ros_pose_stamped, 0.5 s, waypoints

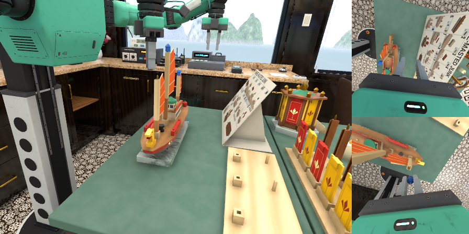R 448 -100 1126, 0 -2 -100, 53 -85 2, 17. L 586 319 1168, 0 0 -100, 100 3 0, 30. Base. Camera 667 -662 1200, -22 91 -36, 97 25 4
right_pose: {position: {x: 0.4485, y: -0.0999, z: 1.1259}, orientation: {x: 0.961, y: 0.275, z: -0.003, w: 0.011}}
right_gripper: {position: 0.0169}
left_pose: {position: {x: 0.5859, y: 0.3188, z: 1.1682}, orientation: {x: 0.696, y: 0.718, z: 0.000, w: 0.002}}
left_gripper: {position: 0.0301}
base: {forward: 0.0000, left: 0.0000, turn_left: 0.000}

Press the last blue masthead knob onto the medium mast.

right_pose: {position: {x: 0.4742, y: -0.0826, z: 1.1316}, orientation: {x: 0.962, y: 0.271, z: -0.001, w: 0.016}}
right_gripper: {position: 0.0000}
left_pose: {position: {x: 0.5859, y: 0.3190, z: 1.1682}, orientation: {x: 0.696, y: 0.718, z: -0.001, w: 0.002}}
base: {forward: -0.0002, left: -0.0002, turn_left: 0.000}
